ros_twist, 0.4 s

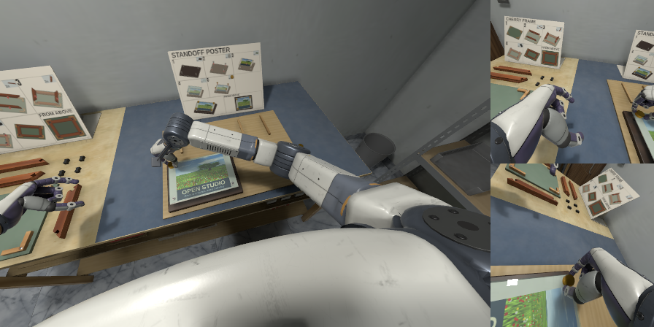R 528 167 67, 0 0 -100, 55 83 0, 11, tips 15 28 125, 15 63 126, 6 45 70, -10 42 61, -21 41 56. L 428 401 150, 28 -58 -77, -90 -44 0, 38, tips 11 -9 124, 21 -88 125, 5 -36 72, -9 -34 63, -20 -35 59. Base. Head -15 56. Camera 119 -18 585, 54 -14 -83, -26 -97 0

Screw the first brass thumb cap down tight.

right_twist: {linear: {x: 0.000, y: 0.000, z: 0.000}, angular: {x: 0.00, y: 0.00, z: 0.00}}
right_gripper: {position: 0.016}
right_thumb: {thumb_x: -0.031, thumb_y: -0.003, thumb_z: 0.000}
right_index: {index_x: 0.030, index_y: 0.000, index_z: 0.000}
right_middle: {middle_x: 0.000, middle_y: 0.000, middle_z: 0.000}
right_ring: {ring_x: 0.000, ring_y: 0.000, ring_z: 0.000}
right_little: {little_x: 0.000, little_y: 0.000, little_z: 0.000}
left_twist: {linear: {x: 0.000, y: 0.000, z: 0.000}, angular: {x: 0.00, y: 0.00, z: 0.00}}
left_gripper: {position: 0.037}
left_thumb: {thumb_x: 0.000, thumb_y: 0.000, thumb_z: 0.000}
left_index: {index_x: 0.000, index_y: 0.000, index_z: 0.000}
left_middle: {middle_x: 0.000, middle_y: 0.000, middle_z: 0.000}
left_ring: {ring_x: 0.000, ring_y: 0.000, ring_z: 0.000}
left_little: {little_x: 0.000, little_y: 0.000, little_z: 0.000}
cmd_vel: {linear: {x: 0.000, y: 0.000}, angular: {z: 0.000}}
head: {pan: 0.00, tilt: 0.00}
